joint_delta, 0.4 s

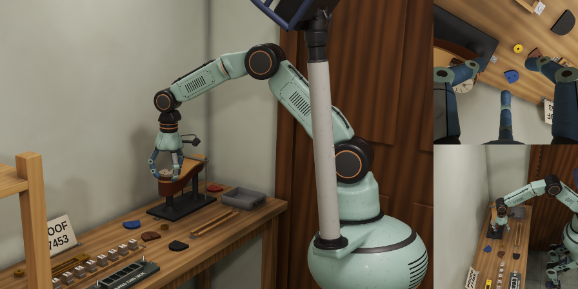R joints -20 32 81 -3 60 -75, 525 193 181, 0 1 -100, -10 99 1, 64, tips 0 -40 147, 34 20 146, -35 20 146. Torso joints 265. Camera -816 1439 827, 64 -71 -29, -74 -67 0

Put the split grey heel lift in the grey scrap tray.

R559560342509595435501t500499500i500500500m500500500
